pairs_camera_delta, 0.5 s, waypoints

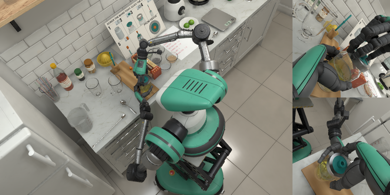R -12 -119 1447, 12 52 85, -31 83 -46, 82, tips 15 -2 124, 24 95 125, 6 95 125, -10 40 66, -22 40 59. L -6 -79 1498, 45 -76 48, 89 32 -33, 73, tips 15 -3 124, 21 -90 125, 4 -92 125, -13 -92 121, -27 -89 109. Base. Camera 2229, -12 -50 -85

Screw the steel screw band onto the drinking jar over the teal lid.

R: position x=-1 y=+1 z=+0 rotation rx=-5.4 ry=-20.9 rz=-34.7 grip=-1 thumb thumb_x=+0 thumb_y=+0 thumb_z=+0 index index_x=+0 index_y=+0 index_z=+0 middle middle_x=+0 middle_y=+0 middle_z=+0 ring ring_x=+0 ring_y=+0 ring_z=+0 little little_x=+1 little_y=+0 little_z=+1 | L: position x=+0 y=+0 z=-1 rotation rx=+0.1 ry=+0.1 rz=+0.0 grip=-15 thumb thumb_x=+1 thumb_y=-41 thumb_z=-7 index index_x=-1 index_y=+21 index_z=-1 middle middle_x=+0 middle_y=+12 middle_z=-1 ring ring_x=+1 ring_y=+6 ring_z=+0 little little_x=+0 little_y=+1 little_z=+0 | base forward=+0 left=+0 turn_left=+0.0
